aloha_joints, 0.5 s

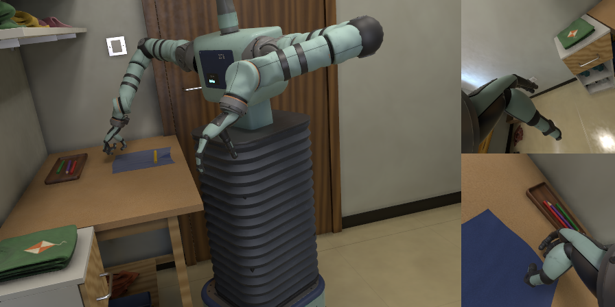R joints -6 101 -34 114 57 -39 87, 305 -497 44, -20 11 -97, 87 -43 -23, 20, tips 13 17 91, 14 62 92, 5 37 63. L joints -7 100 5 127 82 -59 63, 407 384 225, 0 0 -100, -100 0 0, 81, tips 13 10 103, 18 -89 104, 3 -89 105. Torso joints 273. Base. Camera 904 1110 534, -56 -76 -32, -78 62 -11
[-0.117, 1.742, 0.081, 2.209, 1.439, -1.022, 1.108, 1.00, 0.013, 0.010, 0.103, 0.018, -0.089, 0.104, 0.003, -0.089, 0.105, -0.097, 1.758, -0.600, 1.994, 0.987, -0.676, 1.521, 0.25, 0.013, 0.017, 0.091, 0.014, 0.062, 0.092, 0.005, 0.037, 0.063, 0.273, 0.000, 0.000, 0.000]

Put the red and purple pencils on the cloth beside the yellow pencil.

[-0.119, 1.742, 0.083, 2.209, 1.439, -1.023, 1.108, 1.00, 0.013, 0.010, 0.103, 0.018, -0.089, 0.104, 0.003, -0.089, 0.105, 0.185, 1.529, -0.641, 1.614, 1.168, -0.708, 1.124, 0.25, 0.013, 0.017, 0.091, 0.013, 0.062, 0.092, 0.005, 0.036, 0.062, 0.273, 0.000, 0.000, 0.000]
